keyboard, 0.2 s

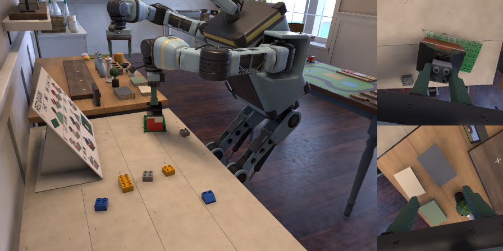R -322 317 1415, 0 100 -1, -100 0 -10, 77. L -132 431 1123, 0 100 0, -14 0 99, 30. Base. Camera 561, 1 44 90, 100 -3 0

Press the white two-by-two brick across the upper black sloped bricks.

L> f11 x30
